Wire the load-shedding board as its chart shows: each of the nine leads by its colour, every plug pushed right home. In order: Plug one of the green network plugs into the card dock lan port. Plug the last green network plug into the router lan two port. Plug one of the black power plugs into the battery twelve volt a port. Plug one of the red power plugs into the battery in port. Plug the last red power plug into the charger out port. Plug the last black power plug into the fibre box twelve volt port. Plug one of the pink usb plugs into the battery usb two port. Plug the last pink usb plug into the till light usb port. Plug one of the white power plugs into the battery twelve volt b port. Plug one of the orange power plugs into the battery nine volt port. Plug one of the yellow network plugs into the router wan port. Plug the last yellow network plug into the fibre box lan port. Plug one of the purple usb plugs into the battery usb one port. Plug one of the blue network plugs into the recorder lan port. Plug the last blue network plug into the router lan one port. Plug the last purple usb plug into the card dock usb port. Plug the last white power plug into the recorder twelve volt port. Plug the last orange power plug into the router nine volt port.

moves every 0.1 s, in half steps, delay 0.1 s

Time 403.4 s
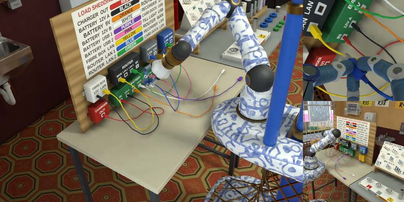C537 R484694547441573535562569462009t500491643i513506646m487507645e579628579

R453510542508514506500i479496489e464512495
R460508532506510505500t500501500
R468506526505506504500
R475506519m520497489
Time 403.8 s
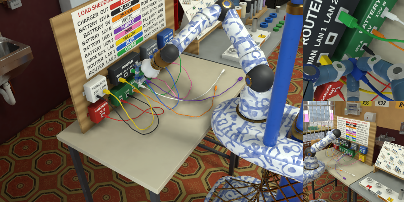C537 R473695557441568545553574459009t500491644i513506646m487507645e571630578

R483504512502502501500t500497501i484498492m516498492
R492502507t500497502i485498493m515498493
Ri484498492m516498492
Ri483497491m517497491
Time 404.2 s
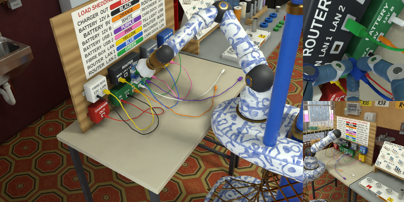C537 R469696561442566547552575459010t500489644i513507646m487507645e569632578

hold
hold
R494500505499498502500
R486500509497496500500i483497492
R483500512497496498500
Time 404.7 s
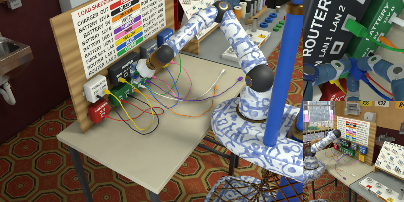C537 R468696561441566546552575459011t500488645i513506646m487506645e569632578

R483500512497496498500
R486500509m516497492
R488498509
R491498506
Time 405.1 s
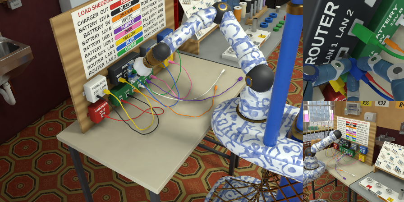C537 R465696563441568543554573459011t500488645i513507646m488506645e568634579

R491500506
R495500504
Rt500502499i482496491m518496491
Rt500504498i480495489m520496489
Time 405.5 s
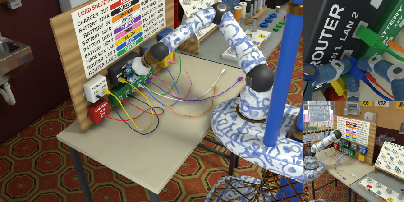C537 R463696564441568543554573459011t500488645i513507646m487507645e568634579

Rt500505497i479494488m521495488
Ri480495489m520495489
R499500502504500508500m519496490
R500500503511500516500t500502499e502506507
R500500503516500522500t500501500
